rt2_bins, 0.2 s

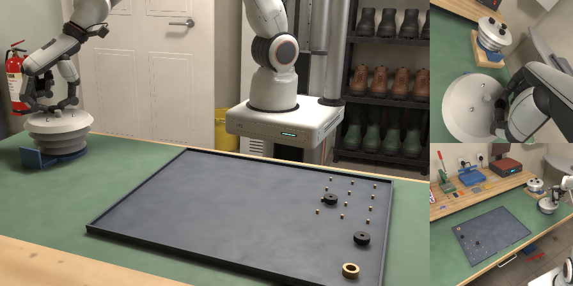R 622 -362 924, 1 -1 -100, 86 -51 1, 9, tips 25 44 155, 25 85 157, 9 63 99, -14 58 88, -31 57 80. Base. Camera 1359 528 1263, -81 -46 -36, -50 87 0

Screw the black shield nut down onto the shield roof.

0 128 128 128 128 128 128 227 128 124 128 128 131 128 128 128 128 128 128 128 128 128 128 128 128 128
